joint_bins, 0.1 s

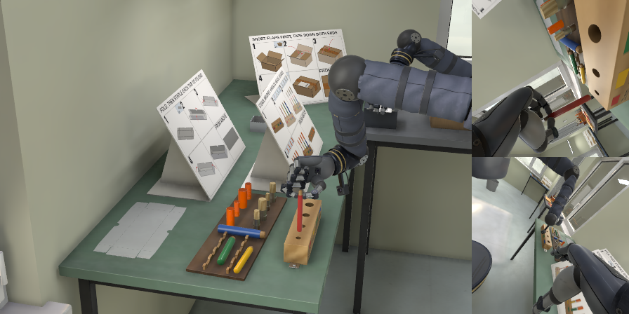R joints -4 59 22 121 107 -87 -46, 369 -301 1023, 6 20 -98, 28 94 21, 96, tips 15 -12 123, 21 106 124, 4 106 125, -13 107 122, -28 104 102. L joints 99 2 -141 100 60 -115 76, 497 225 959, -9 98 -18, -100 -9 -1, 1, tips 18 -34 106, 19 -56 108, 6 -45 65, -11 -42 57, -22 -41 52. Torso joints 711. Base. Camera 175 1544 1618, 31 -87 -38, -94 -34 0

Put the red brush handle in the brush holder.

128 128 128 128 128 128 128 255 128 128 128 128 128 128 128 128 128 128 128 128 128 128 128 128 128 128 128 128 128 128 0 128 128 128 128 128 128 128 128 128 128 128 128 128 128 128 128 128 128 128
